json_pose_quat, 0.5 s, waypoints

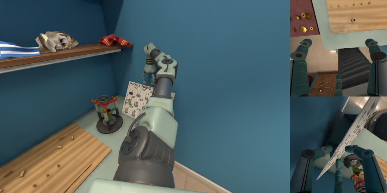R 74 -830 299, 0 0 -100, 42 91 0, 39, tips 0 -28 147, 24 14 146, -24 14 147. L 451 -29 325, 0 0 -100, 0 -100 0, 142, tips 0 82 147, 71 -41 147, -71 -41 147. Base. Head -84 32. Camera 33 -94 635, 9 -84 -53, -99 -10 0
{"right": {"position": [0.074, -0.830, 0.299], "rotation": [0.001, 0.217, 0.976, 0.001], "gripper": 0.039, "thumb": [0.000, -0.028, 0.147], "index": [0.024, 0.014, 0.146], "middle": [-0.024, 0.014, 0.147]}, "left": {"position": [0.451, -0.029, 0.325], "rotation": [0.001, -1.000, -0.001, 0.001], "gripper": 0.142, "thumb": [0.000, 0.082, 0.147], "index": [0.071, -0.041, 0.147], "middle": [-0.071, -0.041, 0.147]}, "base": [0.000, 0.000, 0.000], "head": [-1.466, 0.560]}

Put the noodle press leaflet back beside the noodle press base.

{"right": {"position": [0.079, -0.824, 0.253], "rotation": [0.001, 0.217, 0.976, 0.000], "gripper": 0.040, "index": [0.024, 0.014, 0.147]}}
